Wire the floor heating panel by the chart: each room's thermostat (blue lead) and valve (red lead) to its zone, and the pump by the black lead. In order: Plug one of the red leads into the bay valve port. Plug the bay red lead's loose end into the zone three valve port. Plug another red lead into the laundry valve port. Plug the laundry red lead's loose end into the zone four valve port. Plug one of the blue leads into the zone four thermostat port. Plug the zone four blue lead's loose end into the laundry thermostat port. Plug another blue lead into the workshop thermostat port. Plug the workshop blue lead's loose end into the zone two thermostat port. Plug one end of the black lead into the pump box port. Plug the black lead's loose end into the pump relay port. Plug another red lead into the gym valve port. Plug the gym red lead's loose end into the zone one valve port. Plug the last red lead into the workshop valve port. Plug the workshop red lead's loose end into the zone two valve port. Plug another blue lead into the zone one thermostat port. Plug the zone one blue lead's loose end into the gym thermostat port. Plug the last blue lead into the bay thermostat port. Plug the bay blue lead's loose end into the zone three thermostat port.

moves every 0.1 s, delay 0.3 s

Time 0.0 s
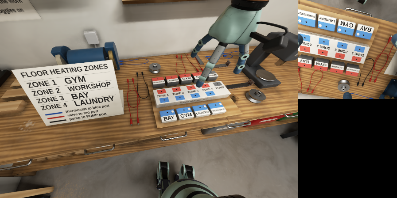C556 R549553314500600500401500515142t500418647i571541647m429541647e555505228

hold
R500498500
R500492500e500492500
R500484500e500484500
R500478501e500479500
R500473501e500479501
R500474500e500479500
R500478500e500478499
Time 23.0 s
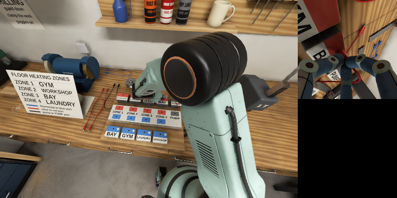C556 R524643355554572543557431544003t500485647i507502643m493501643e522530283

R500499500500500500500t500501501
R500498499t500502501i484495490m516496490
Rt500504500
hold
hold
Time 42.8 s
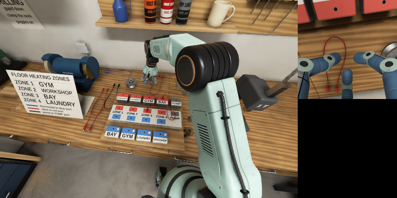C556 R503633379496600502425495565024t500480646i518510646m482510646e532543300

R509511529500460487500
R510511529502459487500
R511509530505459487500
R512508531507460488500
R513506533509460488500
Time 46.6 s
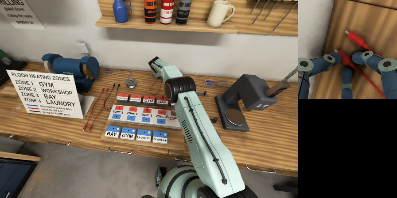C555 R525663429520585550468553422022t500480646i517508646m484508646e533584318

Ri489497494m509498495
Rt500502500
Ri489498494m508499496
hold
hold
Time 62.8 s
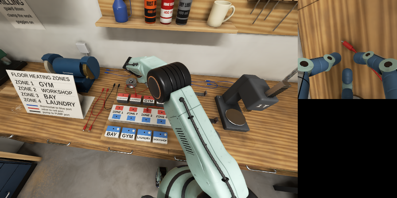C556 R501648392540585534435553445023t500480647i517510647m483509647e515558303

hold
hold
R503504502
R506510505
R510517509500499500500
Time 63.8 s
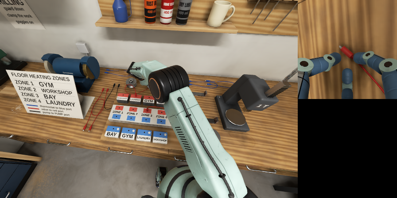C556 R506658396540585535437553444023t500480647i517510647m483509647e516563305

R500507500
R500505500
Rm499502500
hold
Ri500503501m499504501
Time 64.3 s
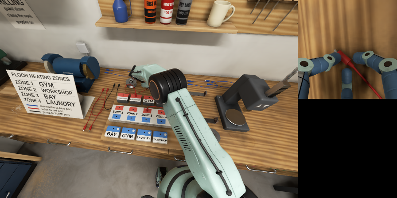C555 R507663397540585535437553444022t500480647i517508646m484508646e516567308

Ri500504501m498504501
hold
Ri501505501m498505502
R501504500
Ri501505502m498505502
Ri501506502m498506502
Rm498506503
hold
Ri492496501m508497501
Ri485493494m517492491
Ri486494493
Ri491496494
Ri493499497
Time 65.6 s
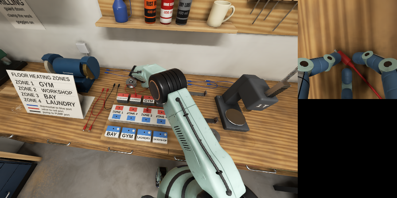C555 R507663397540585536437553444021t500480647i516508646m484508646e516567308

Rt500501500m509497495
Rm509497495
hold
hold
hold
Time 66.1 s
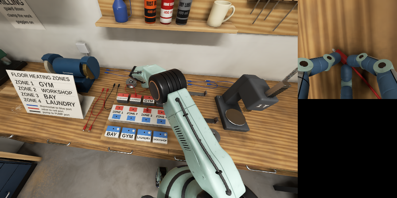C556 R507665397540585535437553444009t500479647i509502644m493502641e516568308

R500495500
R500488500
R500480500m509497494
R500478500m511496493
R499485500m512495492
R500495500
hold
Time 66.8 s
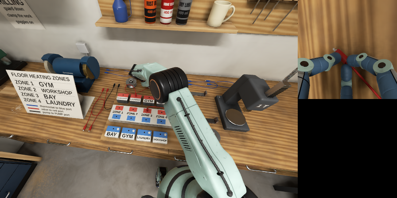C556 R507660397540585535437553444008t500480647i509502644m493502641e517565307

hold
Rt500508500i488497495m511496494
Rt500514499i483494489m515493488
Rt500513500
Rt500515497i484495489m516493487
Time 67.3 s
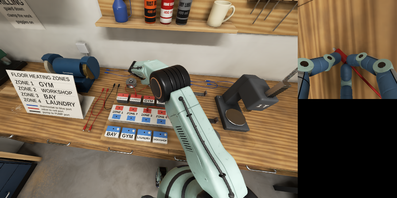C556 R507656397540585535437553444008t500480647i510501644m494501641e517563306

Rt500513495i485497491
Rt500510493
Rt500502495
hold
hold
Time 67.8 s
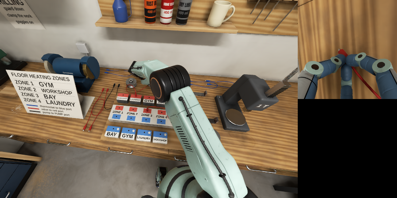C556 R507656397540585535437553444002t500489649i509501644m494502642e517563306

Rt500496501
Rt500495502m516494488
Ri484499492
Rt500498502
R500496499t500502500i485500492m516496488
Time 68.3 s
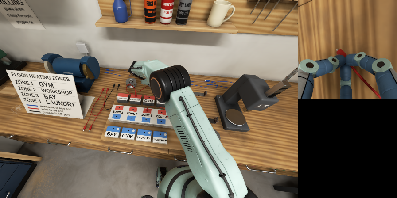C556 R507656397540585535437553444003t500487646i509499643m494500641e517563306

R500491497499500501500t500506499
R499484490497502503500
R500477483496504504500
R500468476494506506500t500503497
R500463468492508509500t500504496
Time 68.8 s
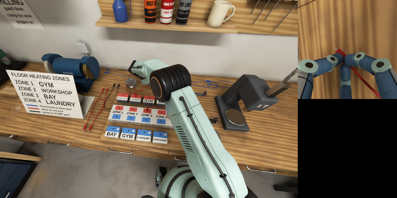C556 R507654396539585535436553444005t500484648i509498643m494500641e518561305

R500460463491509511500t500505495
R501459460490510511500t500505496
R502461460489511512500
R505464461489512514500t500504500
R510469461489514517500
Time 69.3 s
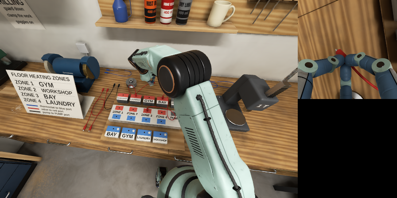C556 R506637381530593521424537447003t500487645i509499643m494500641e523544297

R515475461488517520500
R520482462488520523500
R523489463489522524500
R524496461491523526500
R523503459493522527500
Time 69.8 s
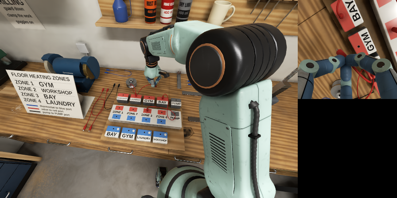C556 R509620360505600500407504463002t500488646i509499643m494501641e536526284

R520512461496520525500
R517521465498518521500
R512528473499513515500
R508531481499508510500
R504529491499504505500
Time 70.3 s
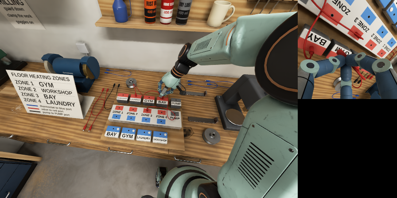C555 R519620338457590495410457502002t500488646i509499643m494501641e552515270

R502525497
R500518499
R500511499500500500500
hold
hold
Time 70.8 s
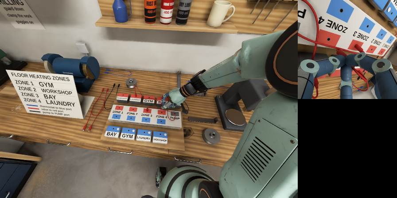C556 R522634330442581501420442515002t500488646i509499643m494501641e556517273

R500500500
hold
R500501500
R500503500
R501506500499500500500
R501509500
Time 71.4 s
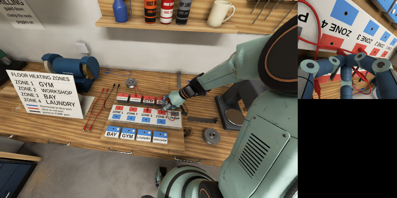C556 R522637330441581501420442515002t500488646i509499643m494501641e557518275

R502510500499500501500
R501509500
R501508500
R500505500
R500504500t500497502
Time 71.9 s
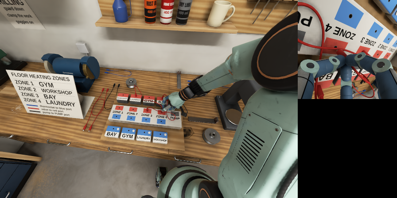C556 R523641330441581500420442516002t500488646i509499643m494501641e557520278

Rt500495502
Rt500494503
Rt500495502
Rt500499500
Rt500502499
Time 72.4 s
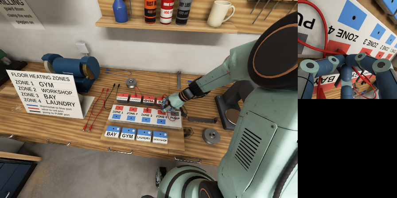C556 R523643330441580500421441516004t500486647i509500643m494501641e557521280

R500502500
R500503499
R501504498
R501506499
R501507500
R500507500
R500508500
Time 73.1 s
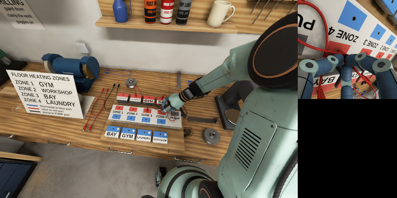C555 R523643330440580500421441516004t500485647i510500643m494502641e558521280

hold
Rt500501499
hold
hold
hold
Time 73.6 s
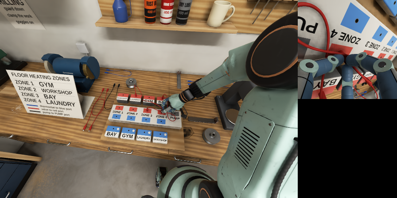C555 R524645329440580500421441516005t500485647i510501643m495503641e558522281

R499502500
R499499500
R500498500
R500497500
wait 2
Rt500502500
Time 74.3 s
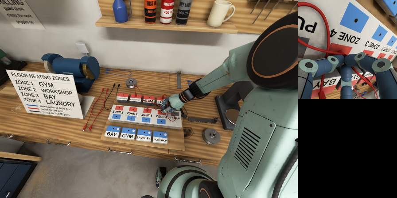C556 R524644329441580500421441516004t500486647i509499643m494501641e558522281

Rt500503499
Rt500505499
Rt500494499i507509503m494507504
Rt500493500i511514505m485512508
Rt500492499i514514505m483513508
Rt500497500i508509503m490507504
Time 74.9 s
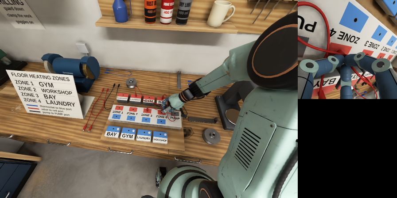C556 R523644329441581500420442516003t500486647i509498643m494501640e558522280

Rt500501500i501502500m499500500
R500500500t500501501i497499500m503498499
hold
hold
R502497500i499499500
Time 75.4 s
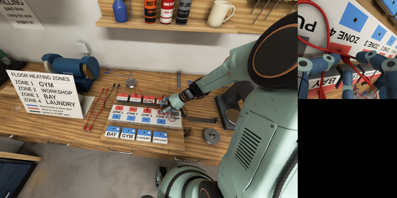C556 R524644329441581500420442516028t500480646i520512647m481512647e558521280

R504493500
R508487500
R511482500
R515476501
R518472501499501500500
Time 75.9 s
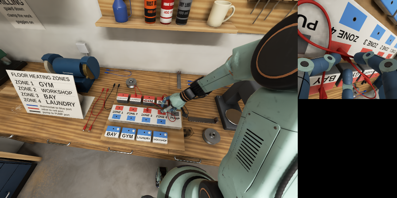C556 R525641329441581500420442516024t500480647i517510647m482510647e558521279

R519474504499504499500
R519478508499508497500
R520485515499516495500
R520492522498524493500
R520500528496532492500
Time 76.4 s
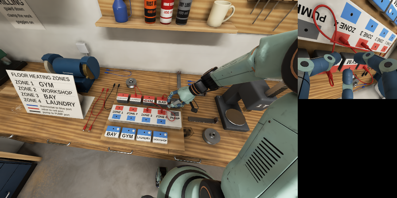C556 R534628331442581502420443520024t500480647i517510647m483510647e560516270

R521505533494538491500
R522508534493539490500
R522510534492540490500
R523513532491540491500
R524515531489541492500
